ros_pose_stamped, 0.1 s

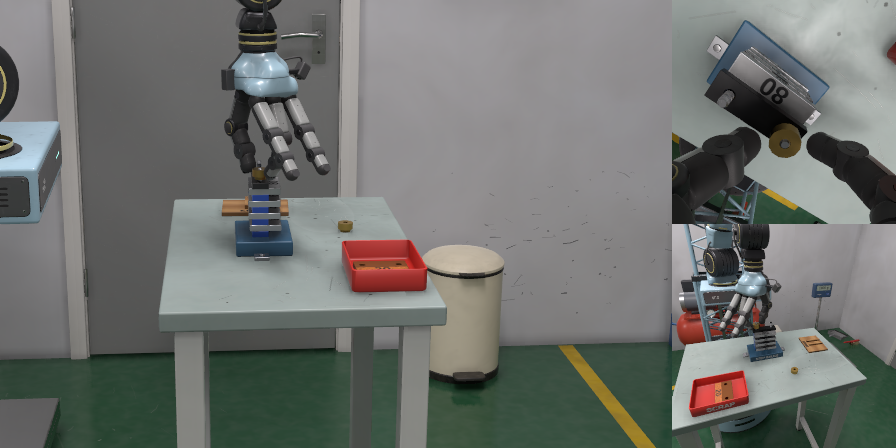R 494 71 145, 1 0 -100, 53 -85 1, 35, tips 0 -30 176, 30 121 161, 0 28 178, -30 122 160. Camera 361 -1657 533, 14 95 -27, 99 -14 1
pose: {position: {x: 0.4942, y: 0.0707, z: 0.1453}, orientation: {x: 0.961, y: 0.276, z: 0.003, w: 0.003}}
gripper: {position: 0.0348}
thumb: {thumb_x: 0.0000, thumb_y: -0.0301, thumb_z: 0.1762}
index: {index_x: 0.0303, index_y: 0.1206, index_z: 0.1607}
middle: {middle_x: 0.0000, middle_y: 0.0280, middle_z: 0.1785}
ring: {ring_x: -0.0303, ring_y: 0.1217, ring_z: 0.1598}

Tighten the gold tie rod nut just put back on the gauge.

pose: {position: {x: 0.4943, y: 0.0709, z: 0.1452}, orientation: {x: 0.893, y: 0.450, z: 0.004, w: 0.002}}
gripper: {position: 0.0345}
thumb: {thumb_x: 0.0000, thumb_y: -0.0298, thumb_z: 0.1762}
index: {index_x: 0.0303, index_y: 0.1252, index_z: 0.1571}
middle: {middle_x: 0.0000, middle_y: 0.0277, middle_z: 0.1784}
ring: {ring_x: -0.0303, ring_y: 0.1251, ring_z: 0.1571}
